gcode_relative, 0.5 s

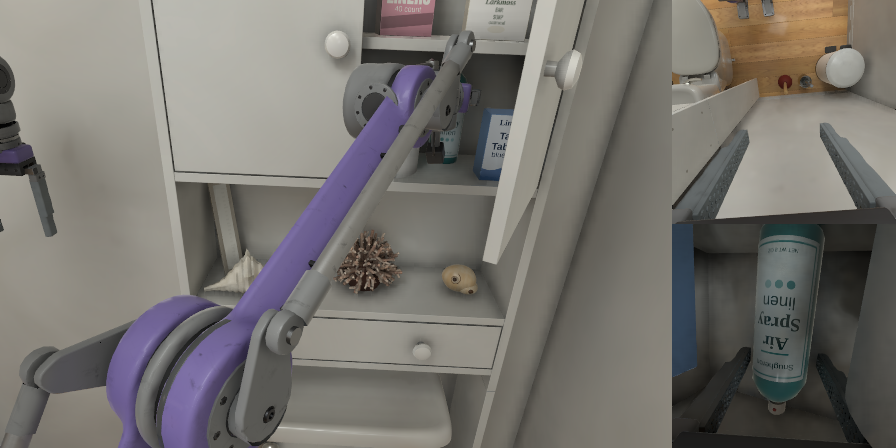R 700 -528 1433, 95 -31 -10, 31 95 0, 74. L 554 177 1210, 0 0 -100, 0 100 0, 80. Camera -78 -355 1551, 90 2 -44, 3 -100 4

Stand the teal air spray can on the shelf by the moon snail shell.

T1 G91 G1 X0.4 Y0.0 Z0.4 A0.0 B0.0 C0.0 S28.4
